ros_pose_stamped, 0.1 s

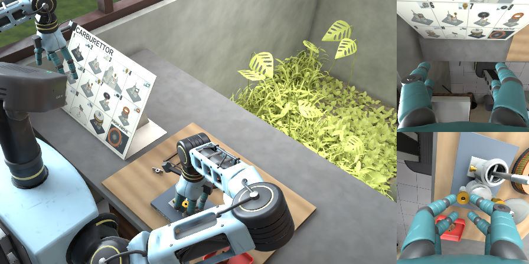R 386 -125 103, 0 0 -100, 97 23 0, 20, tips 18 -18 131, 19 18 131, -19 17 131, -19 -16 131. L 371 432 275, 0 0 -100, 0 -100 0, 112, tips 19 66 131, 19 -66 131, -19 -66 131, -19 66 131. Base. Camera -143 -593 1054, 55 48 -69, 69 -73 4
right_pose: {position: {x: 0.3864, y: -0.1251, z: 0.1034}, orientation: {x: 0.622, y: 0.783, z: 0.001, w: 0.001}}
right_gripper: {position: 0.0199}
right_thumb: {thumb_x: 0.0184, thumb_y: -0.0177, thumb_z: 0.1308}
right_index: {index_x: 0.0186, index_y: 0.0184, index_z: 0.1313}
right_middle: {middle_x: -0.0186, middle_y: 0.0166, middle_z: 0.1310}
right_ring: {ring_x: -0.0186, ring_y: -0.0163, ring_z: 0.1308}
left_pose: {position: {x: 0.3707, y: 0.4318, z: 0.2745}, orientation: {x: 1.000, y: 0.000, z: -0.001, w: 0.001}}
left_gripper: {position: 0.1117}
left_thumb: {thumb_x: 0.0186, thumb_y: 0.0661, thumb_z: 0.1310}
left_index: {index_x: 0.0186, index_y: -0.0661, index_z: 0.1310}
left_middle: {middle_x: -0.0186, middle_y: -0.0661, middle_z: 0.1310}
left_ring: {ring_x: -0.0186, ring_y: 0.0661, ring_z: 0.1310}
base: {forward: 0.0000, left: 0.0000, turn_left: 0.000}

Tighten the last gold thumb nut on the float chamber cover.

right_pose: {position: {x: 0.3925, y: -0.1225, z: 0.1029}, orientation: {x: 0.474, y: 0.880, z: 0.000, w: 0.001}}
right_gripper: {position: 0.0045}
right_thumb: {thumb_x: 0.0189, thumb_y: -0.0159, thumb_z: 0.1299}
right_index: {index_x: 0.0186, index_y: 0.0138, index_z: 0.1297}
right_middle: {middle_x: -0.0186, middle_y: 0.0127, middle_z: 0.1295}
right_ring: {ring_x: -0.0186, ring_y: -0.0129, ring_z: 0.1293}
left_pose: {position: {x: 0.3706, y: 0.4321, z: 0.2744}, orientation: {x: 1.000, y: 0.000, z: -0.001, w: 0.000}}
base: {forward: 0.0000, left: -0.0001, turn_left: 0.000}
